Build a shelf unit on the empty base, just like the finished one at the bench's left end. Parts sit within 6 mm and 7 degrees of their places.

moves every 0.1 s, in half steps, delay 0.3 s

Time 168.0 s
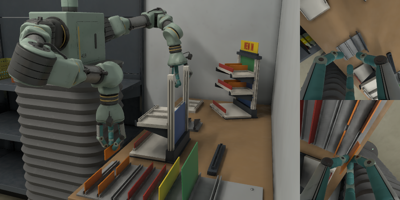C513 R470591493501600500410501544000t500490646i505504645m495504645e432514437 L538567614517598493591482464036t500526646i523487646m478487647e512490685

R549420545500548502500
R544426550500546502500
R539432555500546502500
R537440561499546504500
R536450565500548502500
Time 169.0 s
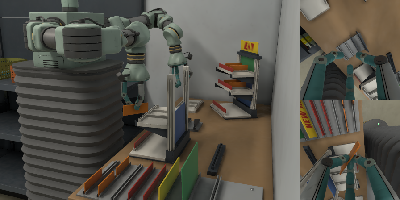C513 R489563514498600500457499590000t500490646i505504645m495504645e462505452 L539567615517598493591482464036t500526646i523487646m478487647e512491685

R545502574500546500500
R549508571500546500500
R554514569500546502500
R558516564500548502500
R561518562500548502500
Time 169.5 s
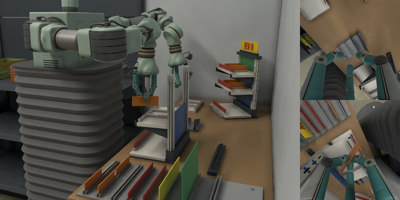C513 R498562528497600501487499599000t500490646i505504645m495504645e473508462 L539567615517598493591482464036t500526646i523487646m478487647e512491685

R559520556500544502500
R556518550498540502500
R544514538498530500500
R531510526498522500500
R514504514
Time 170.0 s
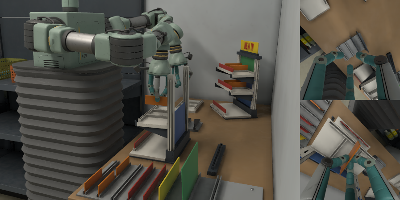C513 R511566542495600502523499597000t500490646i505504645m495504645e485513479 L539567615517598493591482464036t500526646i523487646m478487647e512490685

R505500505500506500500
hold
hold
hold
hold
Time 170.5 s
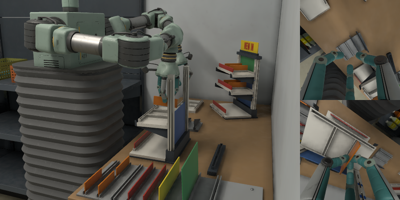C513 R517568547494600501535501594000t500490646i505504645m495504645e487515484 L539567615517598493591482464036t500526646i523487646m478487647e512490685

hold
hold
hold
R496498498
hold
hold
R496496498
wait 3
R496506501
R496514501498500500500
R496522501
R498520500
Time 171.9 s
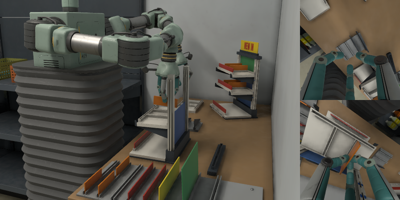C513 R517568547494600501536501593000t500490646i505504645m495504645e487515484 L539567615517598493591482464036t500526646i523487646m478487647e512490685

R500514498
R502506496
R500506498499500494500
R496506499496500487500
R494510501494500485500
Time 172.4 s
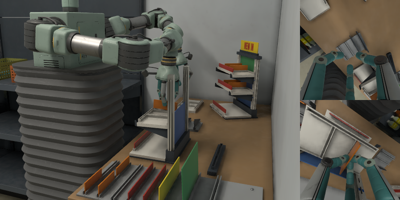C513 R517572547494600500536502593000t500490646i505504645m495504645e487517485 L539567615517598493591482464036t500526646i523487646m478487647e512490685

R494508501496500487500
R496506499
R498504500
hold
hold
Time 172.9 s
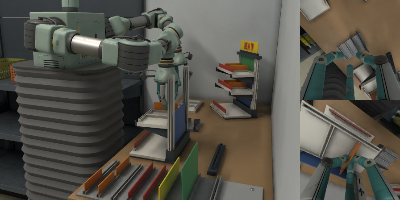C513 R517574547502600498536501593000t500490646i505504645m495504645e487518484 L539567615517598493591482464036t500526646i523487646m478487647e512490685

hold
R496498499
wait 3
Rt500517491i481488485m520488486
Rt500506497i493496496m507496496
Rt500499500i501500500m499500500
Rt500498500i502501500m498501500
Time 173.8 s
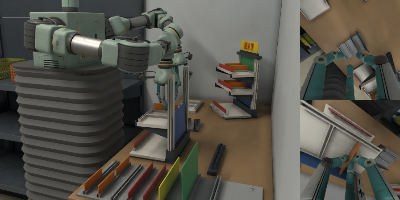C513 R517574547502600498536501593000t500490646i505504645m495504645e487518484 L539567615517598493591482464036t500526646i523487646m478487647e512490685

Rt500497499i502501499m497501499
Rt500497499i503502499m497502499
Rt500487500i513507501m488506501
Rt500487501i514507501m487507501
Rt500491501i512506501
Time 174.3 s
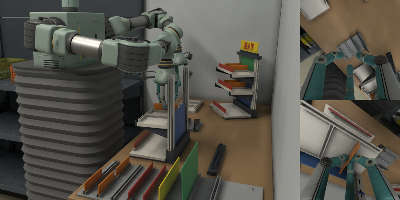C513 R517574547502600498536501593006t500486646i507505645m492506645e487518484 L539567615517598493591482464036t500526646i523487646m478487647e512490685

Rm494503501
hold
R498488500
R496478499i501500500
R495460495500498500500m499500500
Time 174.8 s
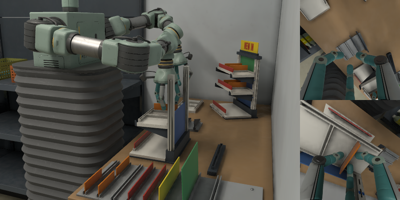C513 R517574547502600498536501593034t500474647i521513646m479512646e487518484 L539567615517598493591482464036t500526646i523487646m478487647e512490685

R487450488500494500500
R474450470500486500500
R458462450500478500500
R441482424498466500500
R429500406498458502500
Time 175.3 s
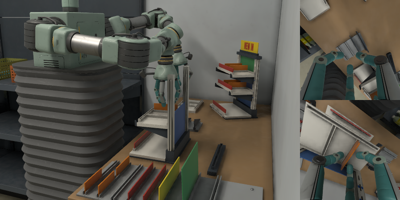C513 R516569546502600498534501594036t500474647i522513646m478513647e486513483 L539567615517598493591482464036t500526646i523487646m478487647e512490685

R421512395500452502500
R419520395500450502500
R420524397500450502500
R422528399500450502500
R426528402499450504500
